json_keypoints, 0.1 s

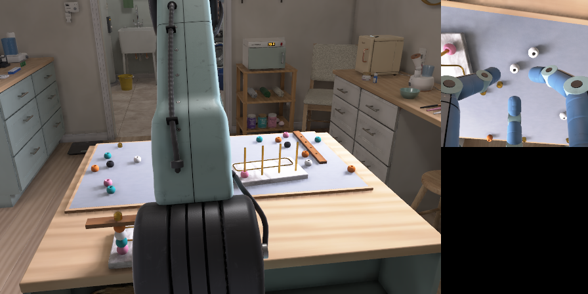R 488 -383 148, 1 -1 -100, 85 53 0, 39, tips 0 -28 147, 24 14 147, -24 14 147. Base. Camera -260 193 516, 69 -61 -38, -67 -74 -1
{"arm": {"points": [487.2, -382.4, 267.9, 462.7, -399.2, 147.9, 513.1, -367.6, 147.9], "thumb": [0.0, -27.5, 146.7], "index": [24.2, 13.9, 147.0], "middle": [-24.0, 13.9, 146.7]}, "base": [0.0, 0.0, 0.000]}

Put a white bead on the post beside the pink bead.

{"arm": {"points": [502.1, -358.9, 228.9, 477.7, -375.3, 108.7, 528.4, -343.4, 109.0], "thumb": [0.0, -27.9, 146.9], "index": [24.8, 14.0, 147.0], "middle": [-24.5, 14.2, 146.7]}, "base": [0.1, 0.1, 0.000]}
